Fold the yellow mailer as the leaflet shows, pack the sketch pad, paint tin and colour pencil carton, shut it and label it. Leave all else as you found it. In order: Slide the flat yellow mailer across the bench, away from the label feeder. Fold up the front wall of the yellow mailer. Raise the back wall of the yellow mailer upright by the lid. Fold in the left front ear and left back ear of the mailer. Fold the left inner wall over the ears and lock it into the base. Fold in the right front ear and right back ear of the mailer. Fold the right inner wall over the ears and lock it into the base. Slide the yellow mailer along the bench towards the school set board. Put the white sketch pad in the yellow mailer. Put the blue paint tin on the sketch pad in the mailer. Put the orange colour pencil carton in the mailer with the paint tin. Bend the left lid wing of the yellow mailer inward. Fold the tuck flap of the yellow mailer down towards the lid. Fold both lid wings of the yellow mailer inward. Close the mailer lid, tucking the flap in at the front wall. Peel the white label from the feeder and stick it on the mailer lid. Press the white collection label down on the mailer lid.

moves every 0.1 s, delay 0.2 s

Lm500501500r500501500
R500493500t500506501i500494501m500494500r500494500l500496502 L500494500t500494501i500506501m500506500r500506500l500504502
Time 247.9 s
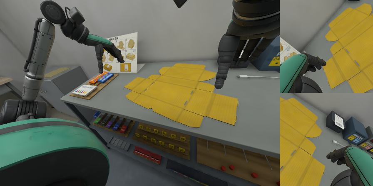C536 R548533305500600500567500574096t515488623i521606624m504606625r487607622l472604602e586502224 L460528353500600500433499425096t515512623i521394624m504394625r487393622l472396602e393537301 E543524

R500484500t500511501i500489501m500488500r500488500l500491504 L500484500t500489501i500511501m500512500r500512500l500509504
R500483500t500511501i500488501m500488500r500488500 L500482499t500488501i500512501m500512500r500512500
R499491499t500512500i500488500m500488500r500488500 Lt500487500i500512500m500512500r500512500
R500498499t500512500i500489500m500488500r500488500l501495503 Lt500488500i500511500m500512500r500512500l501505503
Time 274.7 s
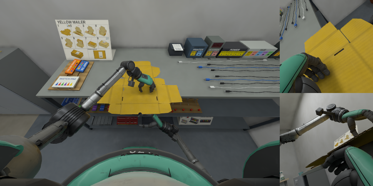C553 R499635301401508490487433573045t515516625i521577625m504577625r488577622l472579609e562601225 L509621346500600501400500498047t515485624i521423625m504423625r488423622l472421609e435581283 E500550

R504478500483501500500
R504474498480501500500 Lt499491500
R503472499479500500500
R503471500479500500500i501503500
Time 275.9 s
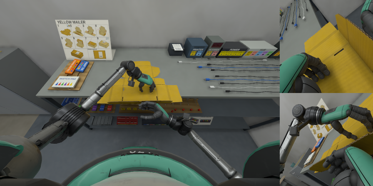C553 R501607305401499487487504599045t515516625i522579625m503575625r488578622l472579609e589590214 L509621347500600501400500498043t514481625i521423626m504423625r488423622l472421609e435581284 E500550

R500489528479499499500 Lt500498500
R500493530479499499500m501504500
R501496531479500499500 Lt500499501i500500501
R500499531479500499500
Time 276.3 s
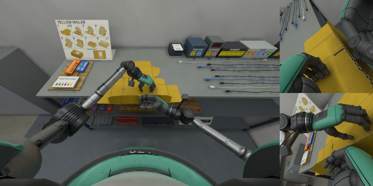C553 R501601313401495488487534593045t515516625i521577625m504576625r488577622l472579609e604581231 L509621347500600501400500498044t515482624i521423625m504423625r488423622l472421609e435581284 E500550

R500503532479500499500e506476546
R500505533478499499500
R501506528483499498500
R501505517491500498500 Lt500500501
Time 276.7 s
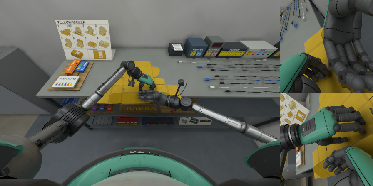C553 R501600324401492490487560579046t515516625i521577625m504577626r488578622l472579609e610571251 L510621347500600501400500498044t515482624i521424625m504423625r488423622l472421609e435581284 E500550

R501505510498500499500m501507500 Lt501500500i501499500
Rm501509500
Rm500510500 Lt502501500i501499500
Rm500511500 Lt503501501
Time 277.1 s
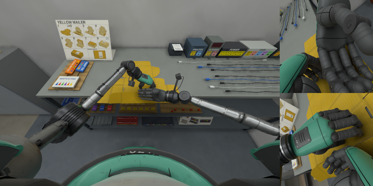C553 R501600329401491492488570571043t515516625i521577625m504572625r488577622l472579609e610566259 L510621347500600501400500498044t513482624i521424625m504423625r488423622l472421609e435581284 E500550

Rm500512500e494512494
Rm500513500e491521487
Rm500514500e487527482 Li500499501
Rm501514500e484529480 Lt504502501
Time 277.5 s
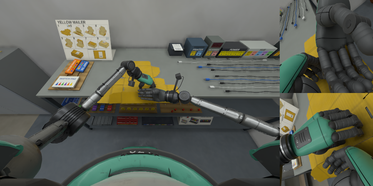C553 R500600329401491492488570571043t515517625i521577625m504572625r488577622l472579609e609567259 L510621347500600501400500498044t514482624i521423625m504423625r488423622l472421609e435581284 E500550

R502505508m501514500e481530479
Rm501514500e477532478 Li500498500
Re473533478 Lt505503500
Rm501514499e469532478
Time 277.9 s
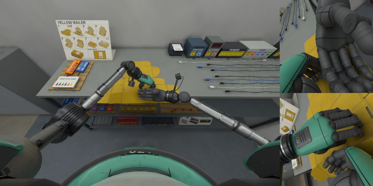C553 R500600329401491491488570571044t515517625i521577625m504575625r488577622l472579609e605577251 L510621347500600501400500498044t513482625i521424626m504423625r488423622l472421609e435581284 E500550

Re465531478
R503506508e460530479 Lt506503501
Re455528480
R504507508m502513500e462521486 Li501498501
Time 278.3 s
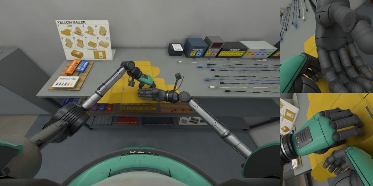C553 R500600329401491491488570571045t515517625i521577625m504577625r488577622l472579609e594588242 L510621347500600501400500498044t513482624i521424625m504423625r488423622l472421609e435581284 E500550

Re477511493 Lt507504501
hold
Lt507505501
hold
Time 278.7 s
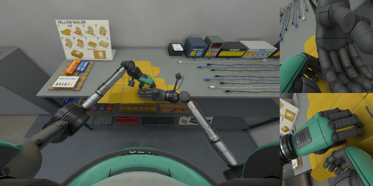C553 R500600329401491491487570571046t515517625i521577625m504577625r488577622l472579609e581596236 L510621347500600502400500498044t514482624i521423626m504423625r488423622l472421609e435581284 E500550

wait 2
Li501498500
Lt504502500
hold
Lt503502500
Lt503501500
Rm502511500
Li500498500
Lt502500501
Rm502511499
